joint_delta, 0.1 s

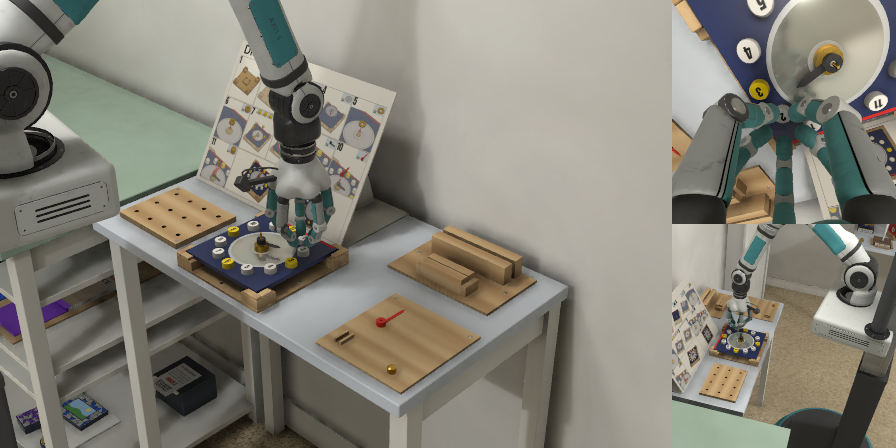R joints -3 47 112 1 21 -19, 530 22 73, 0 0 -100, 93 37 0, 25, tips 0 -21 145, 19 -6 146, 12 16 146, -12 17 146, -20 -6 146. Torso joints 787. Base. Camera -260 -1207 923, 50 71 -49, 81 -58 -1

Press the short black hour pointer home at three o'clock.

R495484513504502275502t500499500i501500500m501501501r500500500l499500500 B500500500
